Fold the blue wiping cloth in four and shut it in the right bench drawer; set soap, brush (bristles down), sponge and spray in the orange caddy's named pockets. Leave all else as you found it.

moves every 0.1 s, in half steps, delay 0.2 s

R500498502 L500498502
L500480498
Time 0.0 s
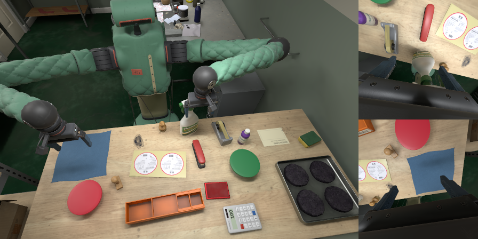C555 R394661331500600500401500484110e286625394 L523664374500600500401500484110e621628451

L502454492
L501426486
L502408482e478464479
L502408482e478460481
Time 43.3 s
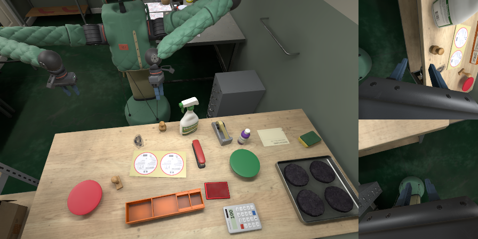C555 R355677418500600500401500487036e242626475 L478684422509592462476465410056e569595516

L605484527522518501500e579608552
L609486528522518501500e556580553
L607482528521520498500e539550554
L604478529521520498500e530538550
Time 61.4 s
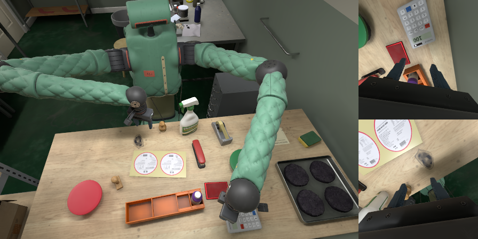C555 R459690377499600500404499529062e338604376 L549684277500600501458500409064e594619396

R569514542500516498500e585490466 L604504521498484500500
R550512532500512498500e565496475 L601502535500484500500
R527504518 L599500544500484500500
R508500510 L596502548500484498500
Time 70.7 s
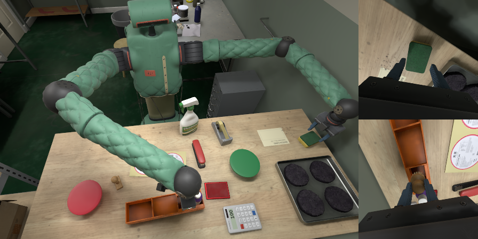C555 R505689288500600500481500598030e398611355 L678701368500600500539500408064e654650493

R496534501
R495534503
R497530503
R498524502
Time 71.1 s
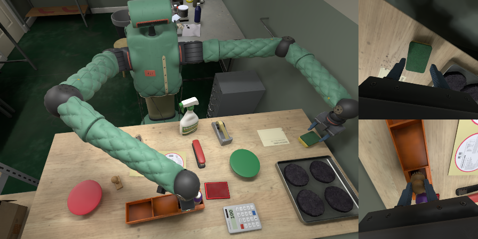C555 R505696288500600500481500598030e398614354 L678701367500600500539500408064e654650493

R498516502
hold
hold
R497500503500500500523 L498496502500500500524
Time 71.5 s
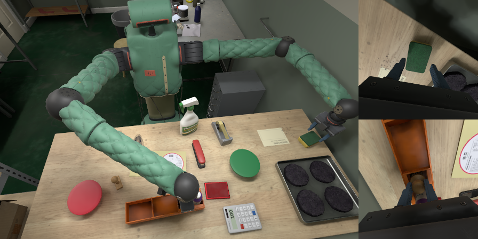C555 R505701288500600500481500598030e398617353 L678701368500600500539500408064e654650493

Re521510496
hold
hold
R498492502
R498470502
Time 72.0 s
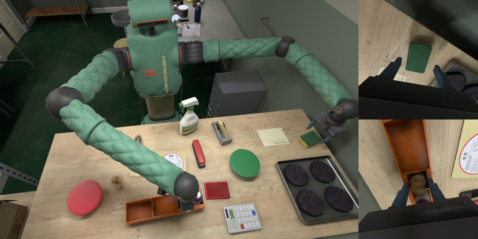C555 R505702288500600500481500598053e398616353 L678701367500600500539500408088e654650493

R493450505
R465448521
R435458537
R414470547e429476517 L495494503
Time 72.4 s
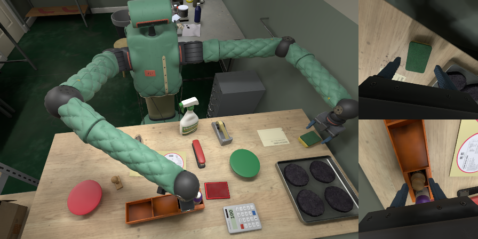C555 R504696288500600500481500598053e397614354 L678701367500600500539500408088e654650493

R406480553e422478520
R406484553e420484521
R404484553e417488525
R404484553e418492527
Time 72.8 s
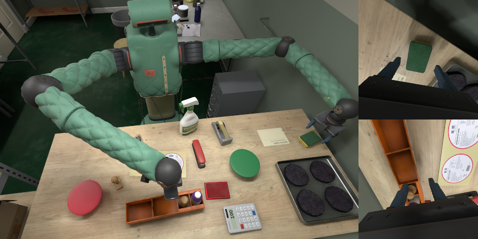C555 R488690297500600500481500598053e379607359 L678701368500600500539500408088e654650493

R406482553e420494529
R406482555e419496533
R406484555e418500535
R406484553e420502538
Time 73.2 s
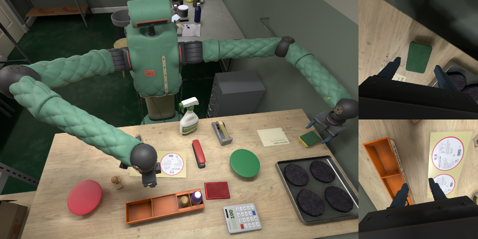C555 R468687308500600499481501598053e358603367 L678701368500600500539500408088e654650493

R402484552e417504541
R404484555e419508543
R406482553e422510546
R406484553e424514549
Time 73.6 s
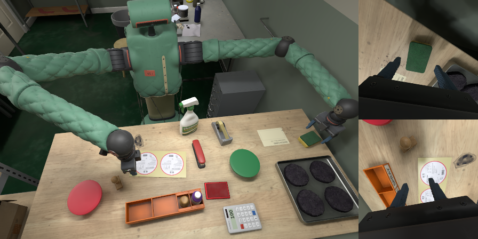C555 R446684321500600499481501598053e332602381 L678701368500600500539500408088e654650493

R404484553e423518553 L498500502
R404484553e422524557 L498516502
R406484553e426528557 L497534503
R411484552e423548553 L497542503500498500500
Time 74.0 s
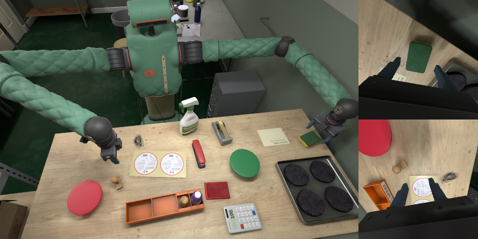C555 R428681331500600499481501598053e318605391 L678701368500600500539500408088e654650493

R413484550e424566549 L498540502e501512484
R423488540e437556543 L498524502
R438490531e459532536
R467494519 L500496502
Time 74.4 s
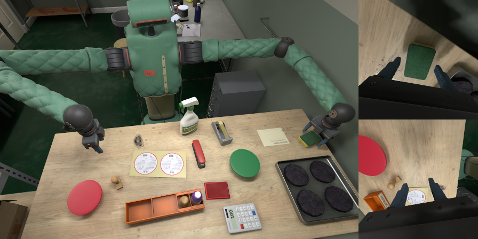C555 R407677343500600499481501598053e296618408 L678711368500600500540500408088e655653493

L500498502
R498498502
hold
hold
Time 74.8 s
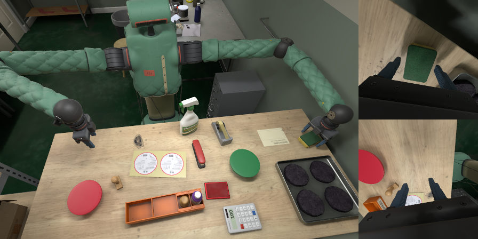C555 R402677346500600500481500598053e293620411 L678711368500600500540500408088e655653493

hold
L497494503
L497494503
hold
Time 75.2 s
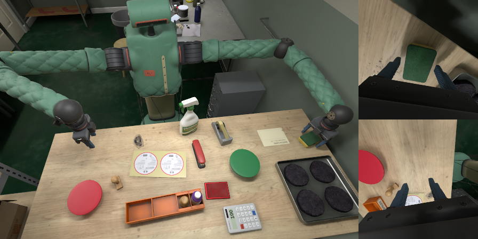C555 R402677346500600500481500598053e293620411 L678711368500600500540500408088e655653493

hold
hold
L498496502500500498464
hold
L497496503500500500500
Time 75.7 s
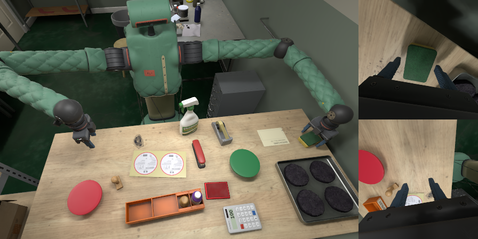C555 R402677346500600500481500598053e293620411 L678711368500600500540500408088e655653493

hold
L500496502
hold
L498482502
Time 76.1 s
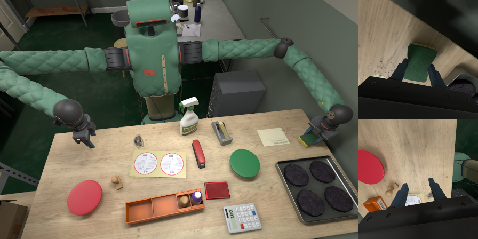C555 R402677346500600500481500598053e293620411 L678711368500600500540500408053e655653493

L496458501
L486428497
L469408491500502500500
L456396484
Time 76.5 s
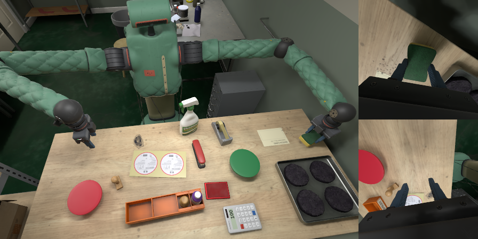C555 R402677346500600500481500598053e293620411 L677703368500600500540500408053e654652493

L453396481500504500500
L447400480e492460463
L440408476500502500500e491458459
L426422471500504500500e488458450
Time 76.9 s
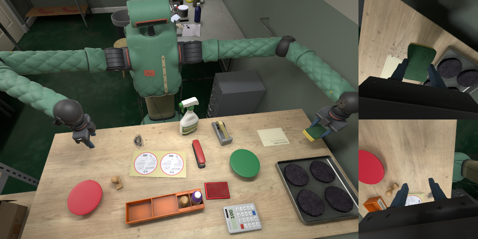C555 R401677346500600500481500598053e293620411 L667682363500600500538500408053e653646489

L413440466e486460450
L404458460500502500500e485464446
L398476459500504500500e484466441
L398490459
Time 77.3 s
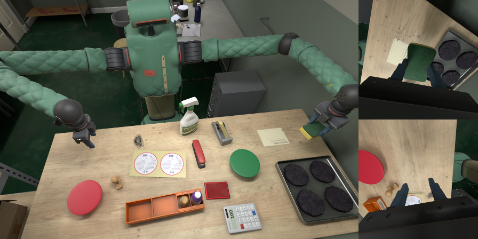C555 R402677346500600500481500598053e293620411 L652670357500600500536500407053e652640483

L395494458500502500500
L396496459500502500500
L395496458500504500500e476470433
L396496459e472464432
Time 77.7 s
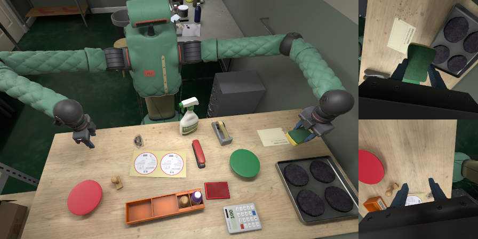C555 R402677346500600500481500598053e293620411 L630668347500600500534500406053e649634473

L396496459500502502500
L396496459500502502500
L395496456500504500500
L396498459e460470423
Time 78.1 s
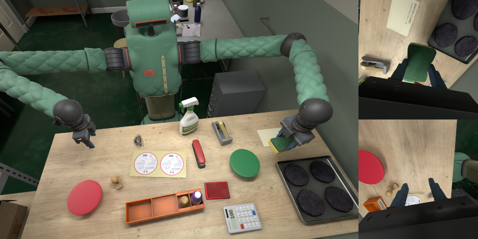C555 R401677346500600500481500598053e293620411 L605668337500600500532500405053e643627457

L395496458498504502500e456470423
L398494459e456478423
L396496459500502500500e451480417
L398498459500502500500e446480419
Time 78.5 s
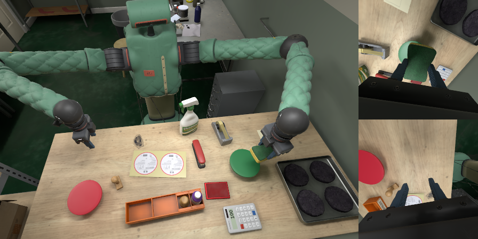C555 R401677346500600500481500598053e293620411 L583668327500600500530500405053e635621443

L397498457500504500500e442482418
L399496457e440486419
L396496459500502502500e438488421
L400498460498502502500e435492422
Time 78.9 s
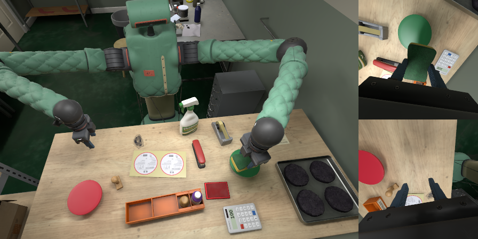C555 R401677346500600500481500598053e293619411 L561668317501600501528501404053e623616427

L396496459498504500500e429492421
L398498459e425494422
L398498459500502502500e423498424
L402498460500504502500e420500427
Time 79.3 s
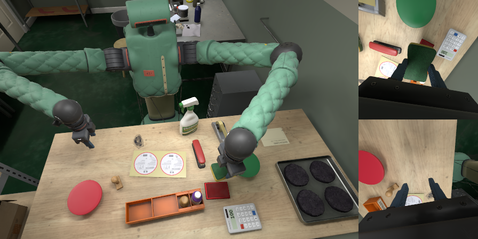C555 R401677346500600500481500598053e293619411 L538668308501600500526500403053e609613413

L400496460e416500428
L400496460498502500500e411504429
L398496459498502500500e407508430
L400500460500504500500e406512434
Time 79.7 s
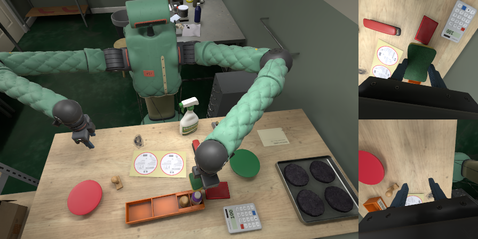C555 R401677346500600500481500598053e293620411 L519668299500600501524501403053e598611403

L401502458e402516435
L408518461498502502500e407522440
L414540465498504502500
L434564473
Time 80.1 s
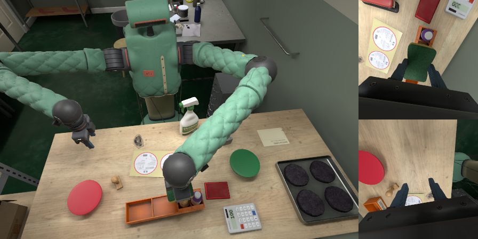C555 R401677346500600500481500598053e293619411 L497669290500600501522501403053e579611390

L458586485498504500500
L483590494
L496576499500502502500
L502548502e487532483
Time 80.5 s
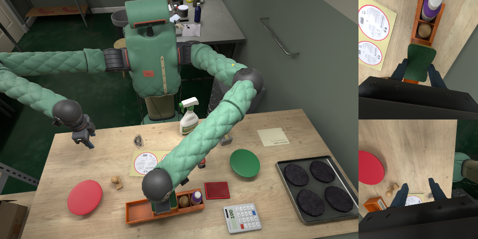C555 R401677346500600500481500598053e293619411 L484685284501600500520500402053e567618382

L503522505
L501500504
hold
hold
